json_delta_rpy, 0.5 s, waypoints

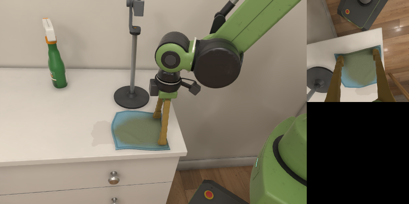R 445 185 13, 0 0 -100, -70 71 0, 96. Camera 221 599 491, 41 -66 -63, -80 -60 10

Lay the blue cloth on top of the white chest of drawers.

{"arm": {"position": {"x": -12.4, "y": -11.5, "z": -2.1}, "rotation": {"roll": -0.1, "pitch": 0.1, "yaw": 0.0}}}
